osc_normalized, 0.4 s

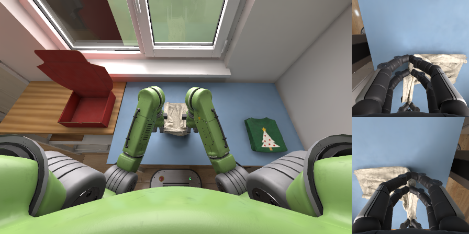R 364 -81 130, 0 0 -100, -100 0 0, 0, tips 18 -3 147, 18 6 148, -18 5 147, -18 -10 147. L 366 88 129, 0 1 -100, 100 0 0, 0, tips 18 2 147, 18 -7 148, -18 -8 147, -18 8 148. Base. Head 0 62. Camera 96 0 751, 47 0 -88, 0 -100 0

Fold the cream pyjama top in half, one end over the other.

[0.017, 0.000, 0.004, 0.000, 0.010, 0.000, 1.00, 0.000, 0.000, 0.000, 0.000, 0.000, 0.000, 0.000, 0.000, 0.000, 0.000, 0.000, 0.000, 0.014, 0.001, 0.007, 0.000, 0.013, -0.001, 1.00, 0.000, 0.000, 0.000, 0.000, 0.000, 0.000, 0.000, 0.000, 0.000, 0.000, 0.000, 0.000, 0.000, 0.000, 0.000, 0.000, 0.000]
